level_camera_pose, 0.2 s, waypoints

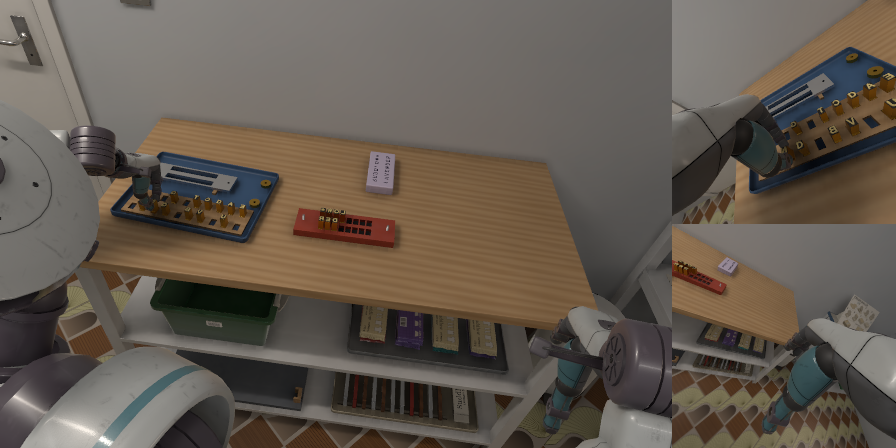R 355 594 328, 0 100 0, 43 0 90, 119, tips 21 -13 152, 30 130 154, 6 130 155. L -410 784 875, 1 100 0, -12 0 -99, 0, tips 21 -44 153, 24 -74 155, 9 -54 88. Base. Camera 831, 4 69 72, 100 -6 0
R589648332500600500543500590119t500500500i500500500m500500500 L397696469501600500488500401000t500500500i500500500m500500500 B500500500

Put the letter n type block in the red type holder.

L398689469t502484495i503517494m500500494
